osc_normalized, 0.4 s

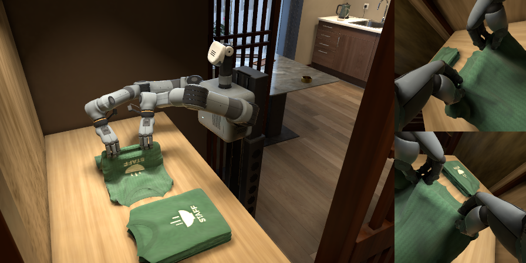R 627 -66 150, 0 0 -100, -7 100 0, 3, tips 18 41 121, 25 60 124, 6 60 125, -13 54 121. L 479 -47 149, 0 -1 -100, -49 -87 1, 3, tips 17 -41 121, 25 -61 125, 6 -61 124, -13 -56 121. Base. Camera 913 1120 935, -46 -73 -50, -85 53 -1

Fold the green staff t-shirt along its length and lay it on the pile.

[0.025, 0.198, 0.182, 0.000, 0.000, 0.000, 1.00, 0.000, 0.000, 0.000, 0.000, 0.000, 0.000, 0.000, 0.000, 0.000, 0.000, 0.000, 0.000, 0.028, 0.200, 0.185, 0.000, 0.000, 0.000, 1.00, 0.000, 0.000, 0.000, 0.000, 0.000, 0.000, 0.000, 0.000, 0.000, 0.000, 0.000, 0.000, 0.000, 0.000, 0.000]
